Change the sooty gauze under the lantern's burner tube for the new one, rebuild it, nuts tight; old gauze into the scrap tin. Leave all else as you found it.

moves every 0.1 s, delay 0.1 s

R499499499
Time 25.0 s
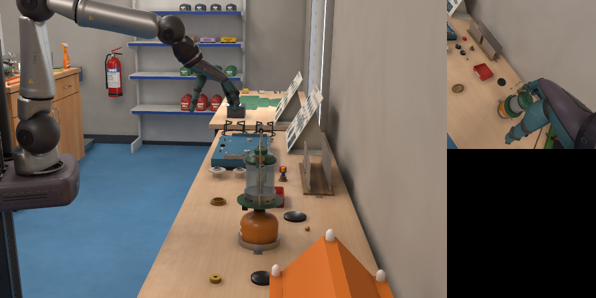C516 R488562586500600500597500525096t515488623i521606624m504606625r487607622l472604602e375493580

R499497499
R499491500e500491500
R499482500e500482500
R499473500e500475500
R499468499e499473500
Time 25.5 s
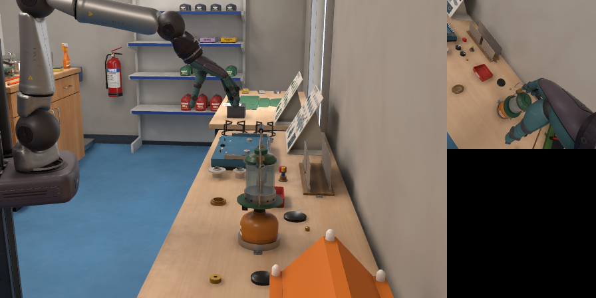C516 R488558586500600500597500525096t515488623i521606624m504606625r487607622l472604602e375491580

R499468499e499473500
R499470499e499473500
R499473499e500473500
R499473499e500473500
R499475499e500473500
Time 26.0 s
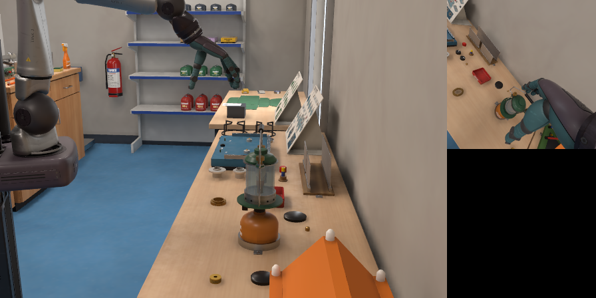C516 R488546586500600500597500525096t515488623i521606624m504606625r487607622l472604602e375479580

R499480500e501474500
hold
hold
hold
hold
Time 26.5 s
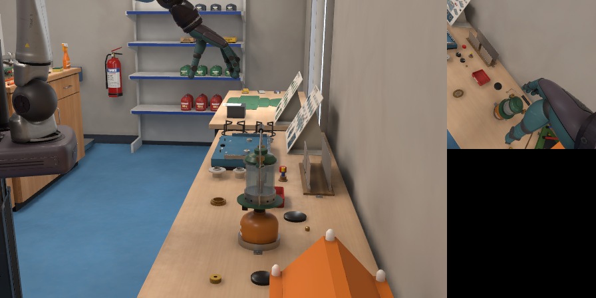C516 R488540586500600500597500525096t515488623i521606624m504606625r487607622l472604602e375470580

hold
B500501496
B502505484
B504510466
B505514450
B506517439
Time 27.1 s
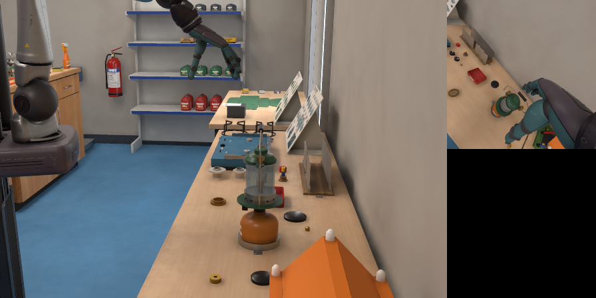C516 R488540580500600500598500518096t515488623i521606624m504606625r487607622l472604602e376470581

B507519434
B508520433
B507518439
B506514450
B504509465
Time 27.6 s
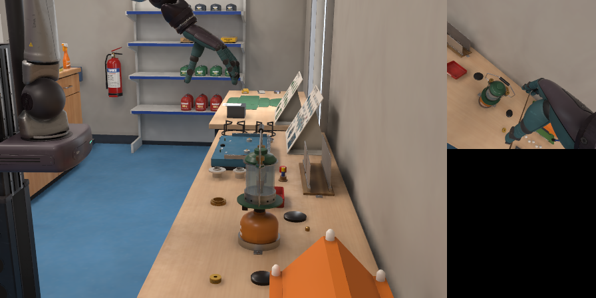C516 R487540559500600500600500495096t515488623i521606624m504606625r487607622l472604602e377470586

R498499498 B502505482
hold
hold
hold
hold
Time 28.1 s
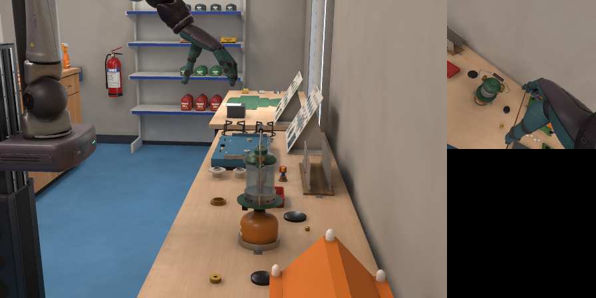C516 R486539554500600500600500490096t515488623i521606624m504606625r487607622l472604602e378470587

hold
Rt502501500i500501500
Rt524515503i501509496m500505499r500501500
Rt552545494i502520490m500517497r499510496l499503498
Rt556573475i505535476m500530490r498521491l496505496
Rt526587457i505531475m500536481r496525487l491512490
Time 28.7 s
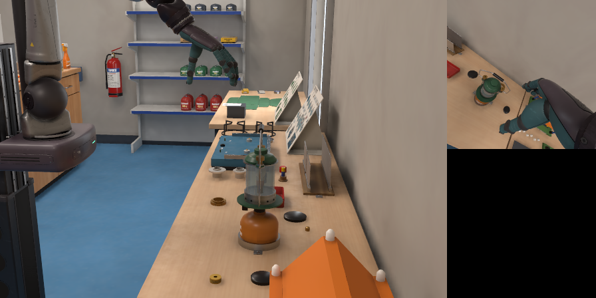C516 R486540554500600500600500490094t544505625i522614621m504614624r487610621l472605602e378470587

Rt491571459i503516485m501527482r496524483l489518483
Ri501505494
Rt485515492i501500500m500503497r499506495l497504496
Rt494501502i501494506m500487510r500497503l499502498
Rt493493510i502488512m500434521r502463520l501486511
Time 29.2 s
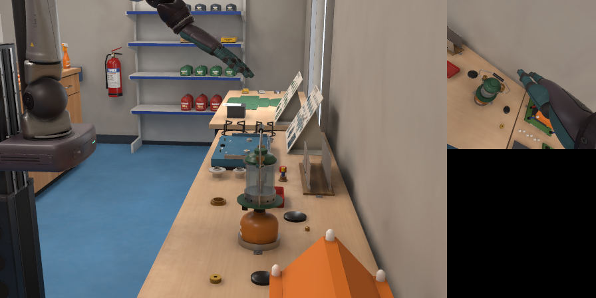C516 R486540554500600500600500490032t561600577i527643598m505652604r483642601l461621588e378470587

Rt487486515i502476518m501397490r505414507l508446515
Rt478482513i501473517m501413447r507405462l516420487
Rt480485510m502459445r505442438l514438455
Rt488493502m500493472r502485453l511477452
Rt496498499m500500493
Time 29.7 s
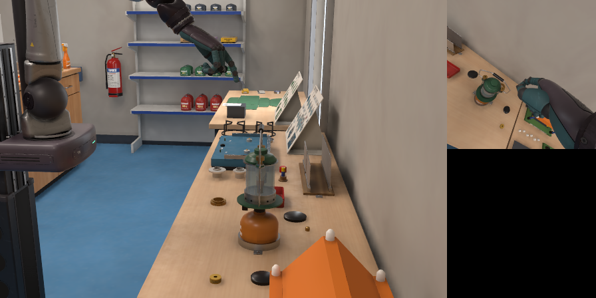C516 R486540554500600500600500490000t537582595i529612620m506540574r490536577l476538579e378470587

Rt499498500m500501495r500501495
R499500500
R500505499t500498500
R503515497499500499500
R506530494
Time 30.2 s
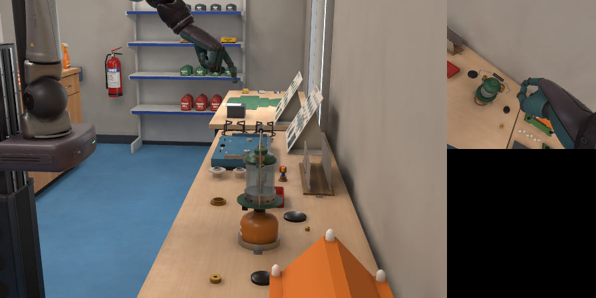C516 R486540554500600500600500490000t533578595i529610621m506540564r490538558l478537555e378470587

R508546492498500498500e515503482
R508559492498500497500e518505474
R506568493497499496500e519507468
R503572497498499494500e520510463
R499571502498499492500e518513459
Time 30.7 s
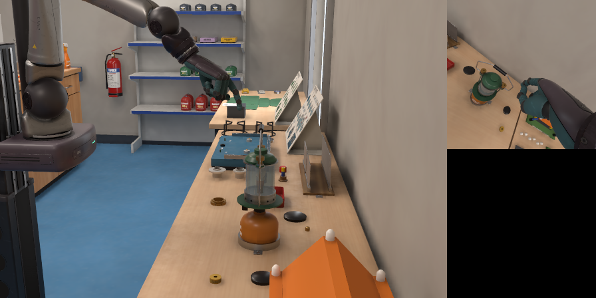C516 R489560551503600497600497491000t533578594i529610621m506540564r490538558l478537555e384472579

R495565507499499491500
R492556512500499489500
R490544515501500488500
R489532517501500488500
R490521516501500489500
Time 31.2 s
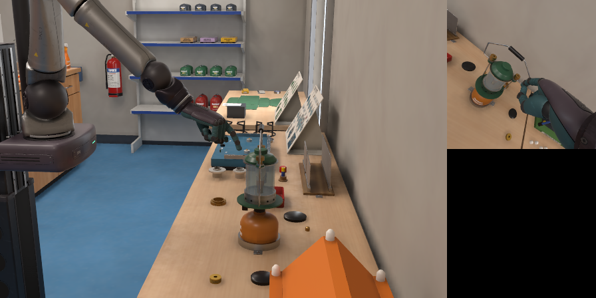C516 R489587554516599496598484492000t533578594i529610621m506540564r490538558l478537555e390478560

R492513514501500490500
R494507510501501492500
hold
R497501503
hold
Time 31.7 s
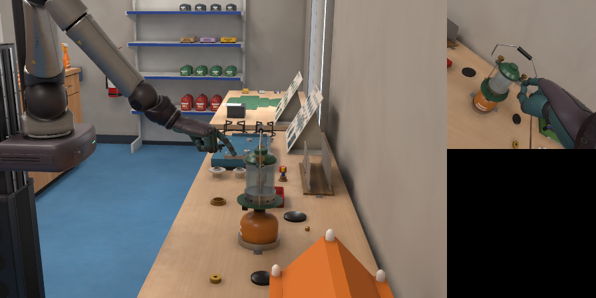C516 R486593560529596497595471491000t533578594i529610621m506540564r490538558l478537555e390483550

hold
R499499500
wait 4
R498499500
hold
hold
hold
R511497497
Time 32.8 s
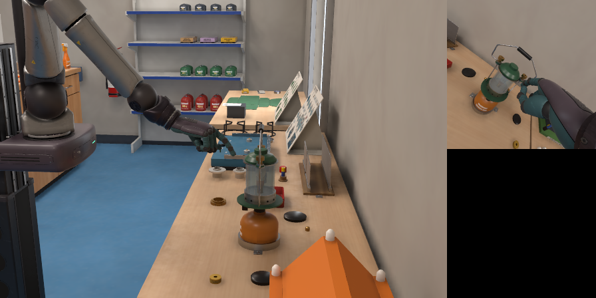C516 R486593560529596497595471491000t533578594i529610621m506540564r490538558l478537555e389483550

R522496493
R531495490
R531496490500501499500
R521496493
R510497497
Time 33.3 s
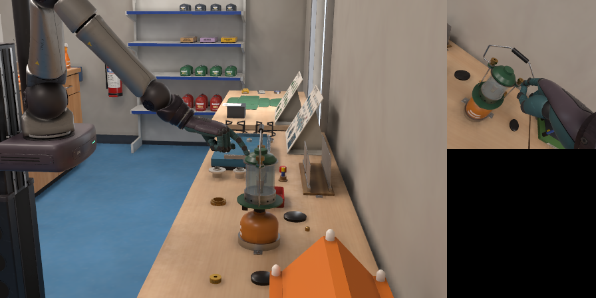C516 R496591557529596497595471491000t533578594i529610621m506540564r490538558l478537555e395485549

R502498499
R499499501500500500500
hold
hold
R502501494
R506503489
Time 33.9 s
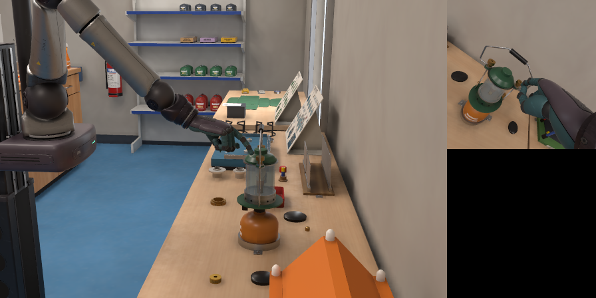C516 R498591556529596497595471490000t533578594i529610621m506540564r490538558l478537555e396485550

R513504487
R519505491
R518507501
R514510509
R509510513
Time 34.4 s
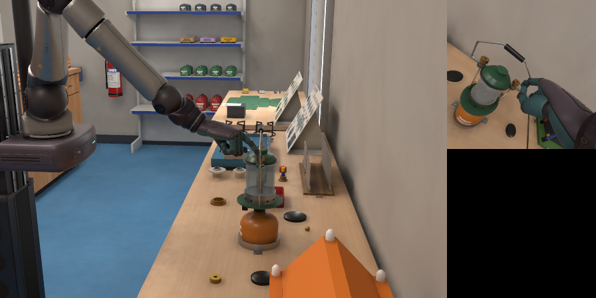C516 R503593553529596497595471490000t533578594i529610621m506540564r490538558l478537555e401489547

R505509514e514505503
R503507514e511504503
R502506514e509503503
R498505513i503495502
R495502510i504494502
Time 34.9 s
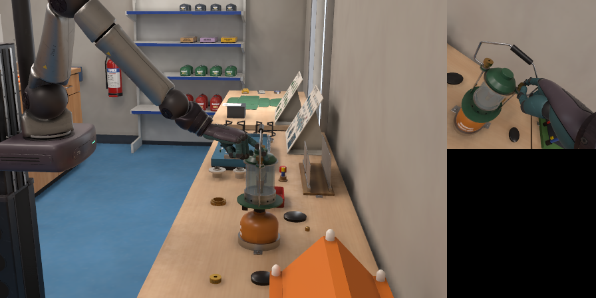C516 R507596557530595497595470489000t533578594i526616619m506540564r490538558l478537555e406490548

R491500505i504493503
R489497502i504492503
R488496499
R488495498i499491504
R487496496i498491503
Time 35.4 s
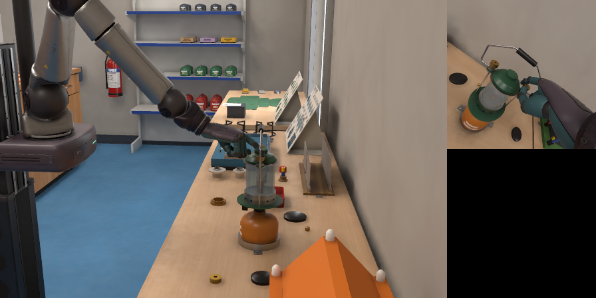C516 R505596560530595497595470491000t533578594i533613619m506540564r490538558l478537555e405489549

R486496495i497491503
R488497492
R491497489i496497502
R497498487i496502500
R503498489i498506499
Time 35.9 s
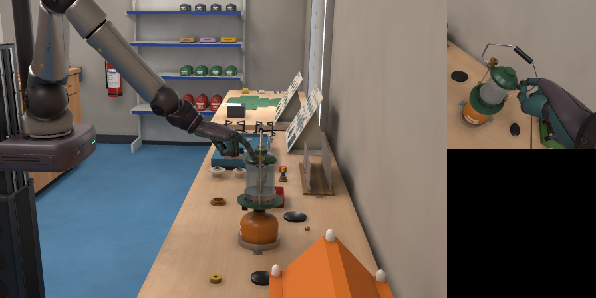C516 R500595557529596497595470491000t533578594i531603623m506540564r490538558l478537555e400488548

R508499494i499506498
R511499500i500503499
R512501505
R511503509i501506498
R510505510i503507498
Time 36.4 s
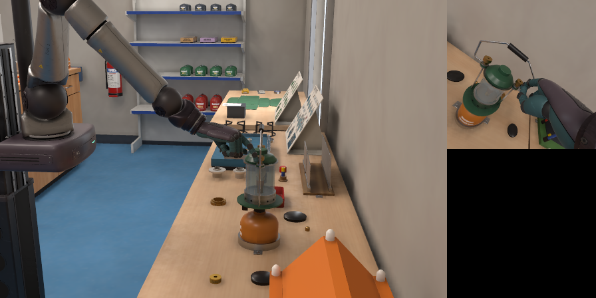C516 R503594554530595497595470490000t533578594i526603624m506540564r490538558l478537555e402489547

R508506511i504508497
R506506511i506507497
R503504513i508506497
R499502512i508502499
R495500510i506500500
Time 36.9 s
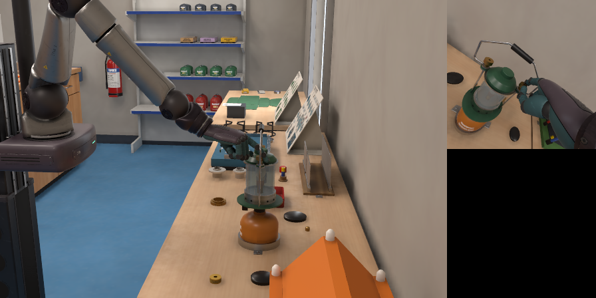C516 R507597557530595497595470489000t533578594i526616619m506540564r490538558l478537555e406490549

R492498505i504495502
R490496501
R490494498i500495502
R490494498i500497501
R488495497i498496502
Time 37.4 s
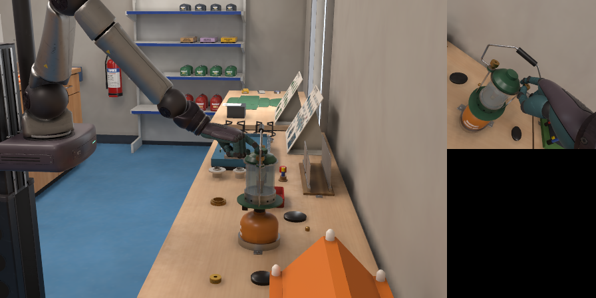C516 R504596559529596497595471491000t533578594i535615619m506540564r490538558l478537555e405489550

R487496495i497494503
R488497492i496496502
R491497489i495495502
R497498486i494496502
R503499486i493497502
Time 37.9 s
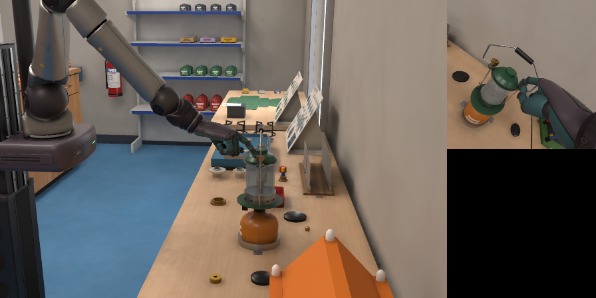C516 R500594558529596497595471492000t533578594i535610621m506540564r490538558l478537555e400488549

R509499490i493499501
R512500498i495502500
R512500505500501500500i496502499
R510503509i499506498
R509505509i500507497
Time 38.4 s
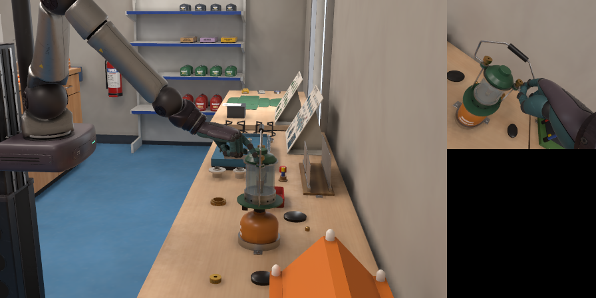C516 R503594554529596497595470490000t533578594i524603624m506540564r490538558l478537555e402489548

R508506509i501505499
R506505508i504506498
Ri506506498
Ri508504498
Ri508502500
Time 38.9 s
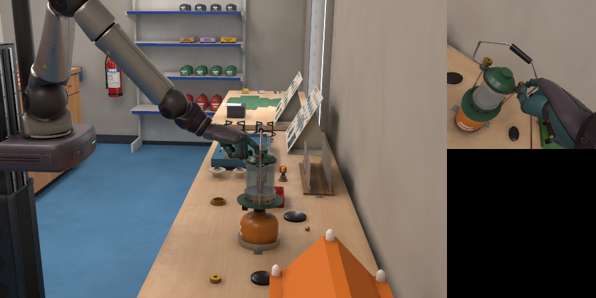C516 R506596556530595497595470488000t533578594i520612620m506540564r490538558l478537555e406490549

Ri508500500
Ri507498501
Ri507497501
R498501504i507495502
R499502507
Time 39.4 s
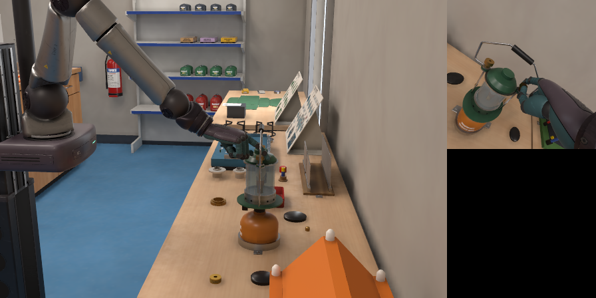C516 R507596557530595497595470489000t533578594i529618618m506540564r490538558l478537555e406490549

R498502508i503493503
R496501508i501493503
R493499504i500492504
R491497501i498491504
R490495498i497491504
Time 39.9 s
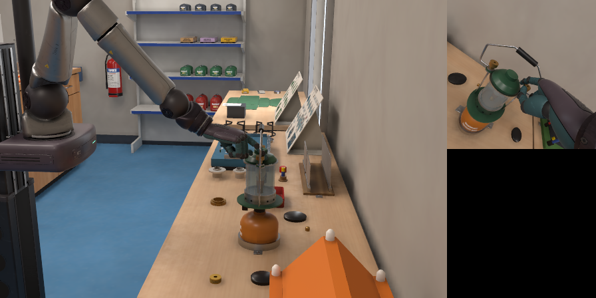C516 R506596559529596497595470490000t533578594i534613620m506540564r490538558l478537555e407489550

R490495497i495491503
R489495497i495494502
R488496496i495495501
R488497493i495498501
R490497489i497499500
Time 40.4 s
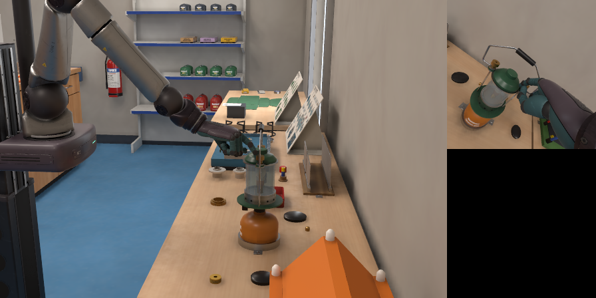C516 R502595559529596497595471491000t533578594i532605623m506540564r490538558l478537555e403487550

R495498487i496500500
R501498487i498504499
R507498492i500505499
R511498498i500505499
R512499504
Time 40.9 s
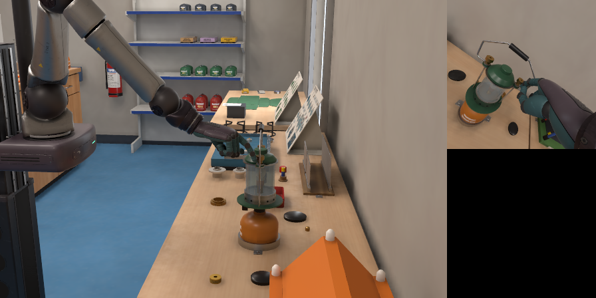C516 R501594554529596497595471490000t533578594i528606623m506540564r490538558l478537555e400488548

R511502508i501504498
R510504509i503504498e511505501
R508505509i504506498
R507505509i504507497
R505504511i507507497
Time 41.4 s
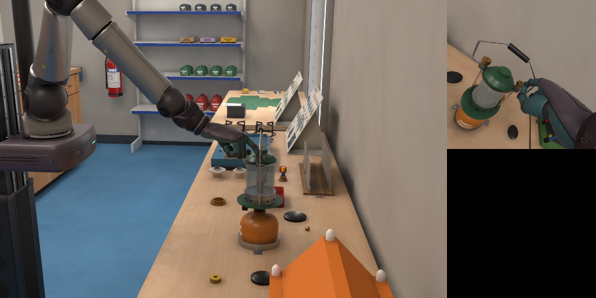C516 R505595555530595497595470488000t533578594i524607622m506540564r490538558l478537555e404489549

R502503512i508503498
R499501511i508500500
R495500509i505495502
R494498506i503494503
R495493506i500494503
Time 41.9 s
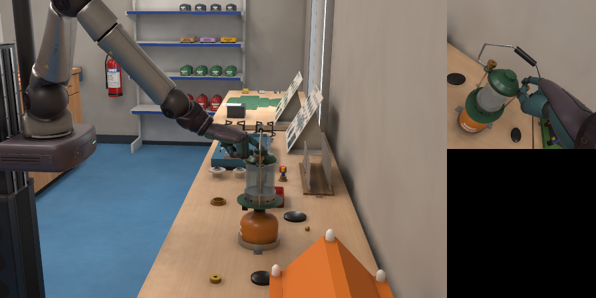C516 R507596559529596497595471490000t533578594i532616618m506540564r490538558l478537555e407490550

R498488510i500497501
R496484507i500496502
R491483499i497498501
R482488490i496499501
R475495484
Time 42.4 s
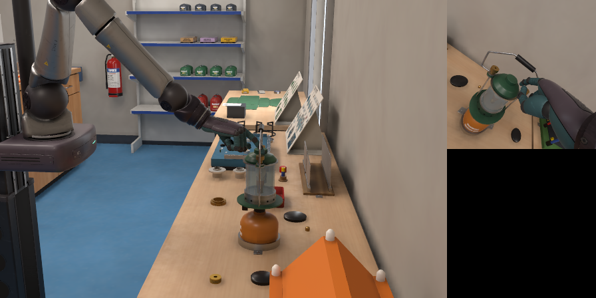C516 R505592561529596497595471490000t533578594i533610621m506540564r490538558l478537555e404486554

R476500485
Ri499500500
hold
R498500500
hold
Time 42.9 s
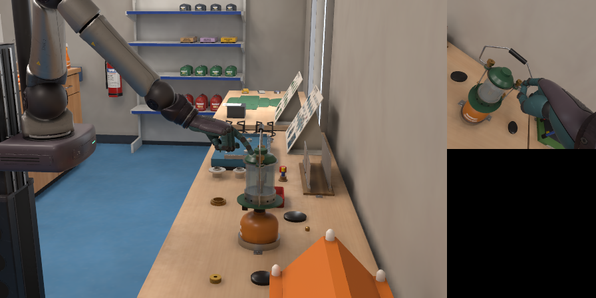C516 R498591556529596497595470490000t533578594i529610622m506540564r490538558l478537555e396485550

hold
R503506499
R507511497
R510511495
R510505493
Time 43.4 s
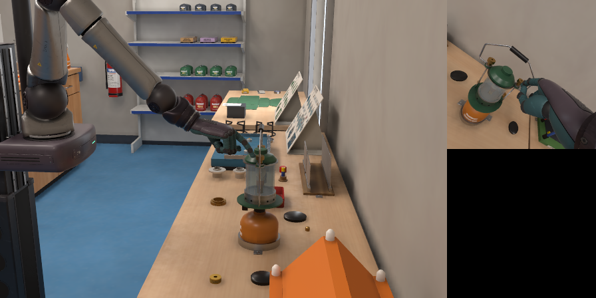C516 R499593556529596497595471490000t533578594i529610622m506540564r490538558l478537555e398486549

R511500497i500502499
R513500501i500504499
R513502506i501505498
R511504509
R508505510
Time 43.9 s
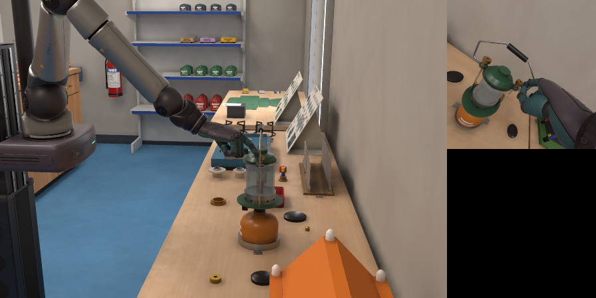C516 R504594554530595497595470489000t533578594i525606623m506540564r490538558l478537555e402489548

R507506511i504507497
R505506512i507505498
R503505513i508502499
R498502512i508499500
R494500508i505494503
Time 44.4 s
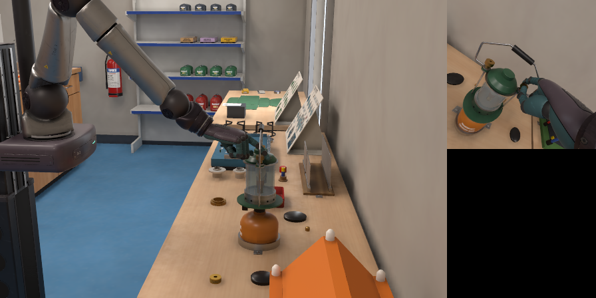C516 R507596558530595497595470489000t533578594i529618618m506540564r490538558l478537555e406490550

R491497503i502493503
R491495499i500493503
R490495498i500495502
R489495498i499495502
R488495497i497495502
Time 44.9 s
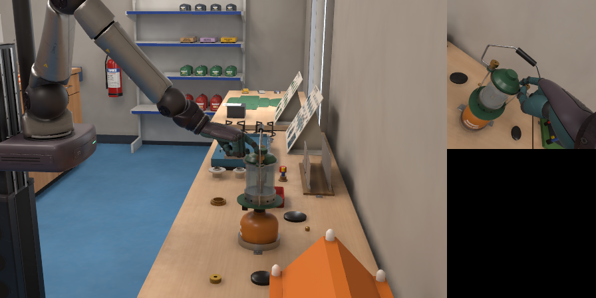C516 R504595559529596497595471491000t533578594i535612620m506540564r490538558l478537555e405488551

R487496495i496495502
R489497492i495496502
R492497489
R498498487i495499501
R504498486i495501500
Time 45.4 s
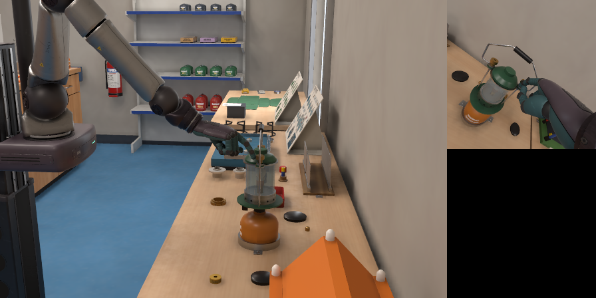C516 R500594557529596497595471491000t533578594i532606622m506540564r490538558l478537555e400487549

R509499494i497503499
R511498500
R512500505i498505499
R511503508
R510504509i502506498
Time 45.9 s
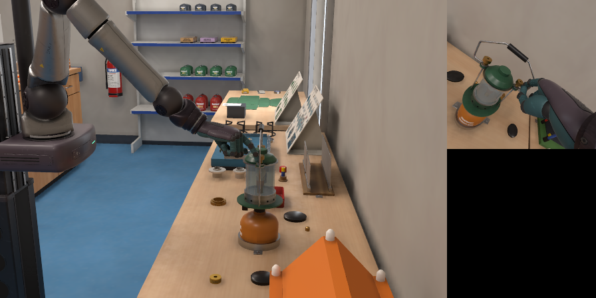C516 R503594555529596497595471490000t533578594i524604623m506540564r490538558l478537555e402488548

R508505509i505505498
R507505510i507506498
R504504510i507506497
R500503511i508503498
R497501511i505499500
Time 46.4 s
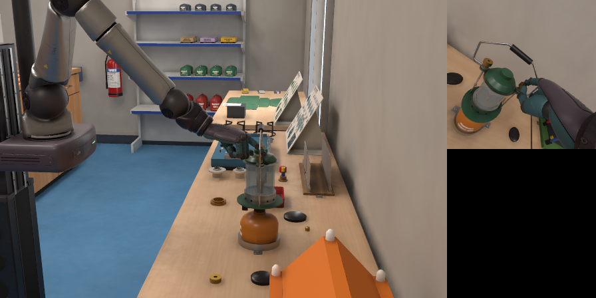C516 R507596557530595497595470489000t533578594i526616619m506540564r490538558l478537555e406489550

R494499508i505498501
R494497507i504497501
R496492509i502495502
R498486510i500495502
R494483504i497494503
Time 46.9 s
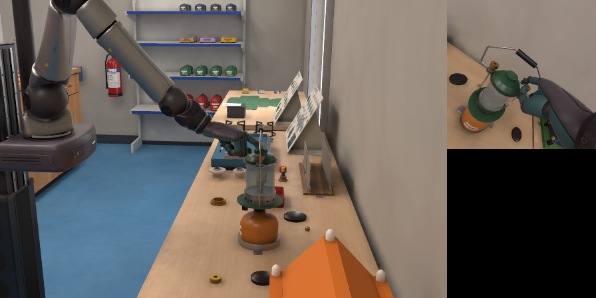C516 R506595560529596497595471490000t533578594i533614619m506540564r490538558l478537555e406488552

R487485496i497496502
R479491487i497498501
R474498483
R480501487
hold
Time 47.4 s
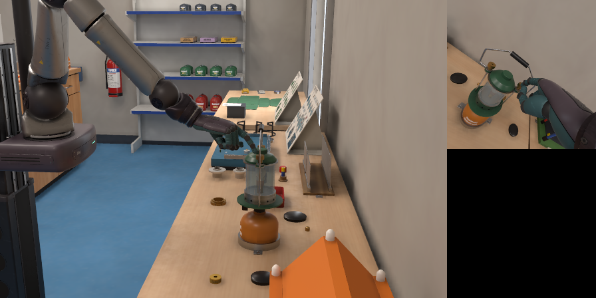C516 R499591557529596497595471490000t533578594i529610621m506540564r490538558l478537555e399485553

R496500499
hold
hold
hold
R502500494
R506500489
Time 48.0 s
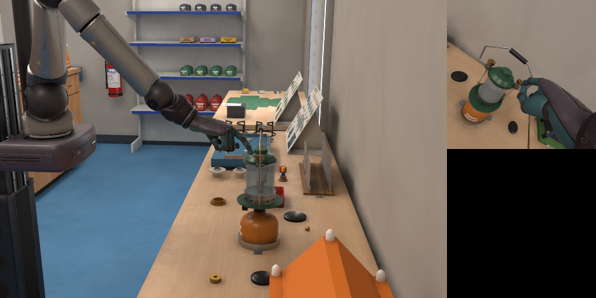C516 R497591556529596497595471490000t533578594i529610621m506540564r490538558l478537555e397485551

R513502487
R519504490
R519507500e518510495
R514509508
R508509512
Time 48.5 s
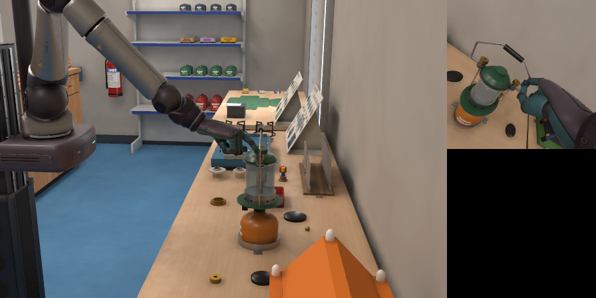C516 R503593553529596497595471490000t533578594i529610621m506540564r490538558l478537555e400488548

R505508513
R503506514
R502504514i503498501
R501500516i503497502
R499496516i504496502
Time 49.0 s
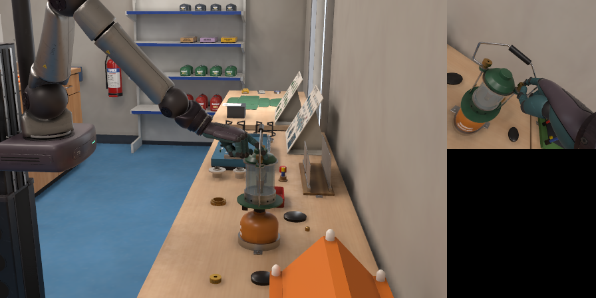C516 R507595556530595497595470489000t533578594i526615619m506540564r490538558l478537555e405489549

R497492515i504494503
R493489511i503492503
R489487502i500497501
R487488491i498500500
R491494477
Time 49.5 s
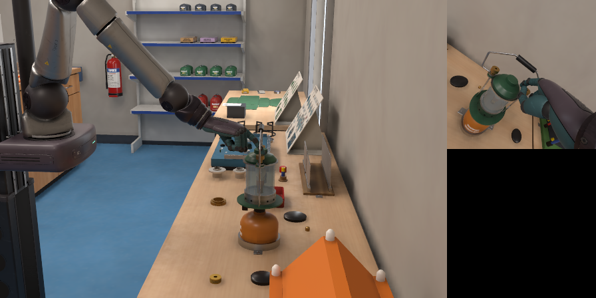C516 R505592562529596497595471490000t533578594i531608622m506540564r490538558l478537555e405486554

R497503469
R503510479
R506512495
R506511509
R506509514
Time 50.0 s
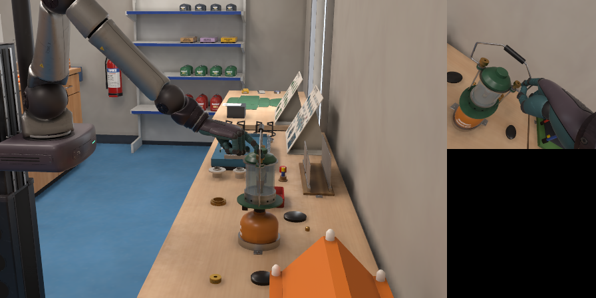C516 R504593553529596497595470490000t533578594i528611621m506540564r490538558l478537555e402488548

R504507513i503499500
R503505511i503498500
R504500508
R504495505i504494502
R500494508i504495502
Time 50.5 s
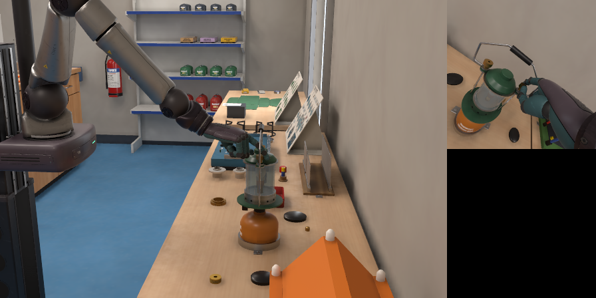C516 R507595557530595497595470489000t533578594i527615619m506540564r490538558l478537555e406489550

R495495511i503496502
R492494514i501495502
R492491512i499499501
R490488503i498501500
R487488492
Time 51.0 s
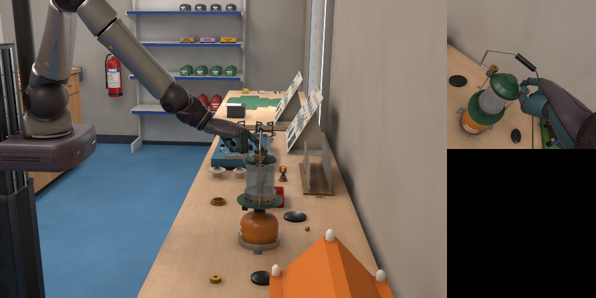C516 R506593561529596497595470490000t533578594i531608622m506540564r490538558l478537555e406487554

R491495477
R497504469
R503510479
R506512495
R506511509i499499500
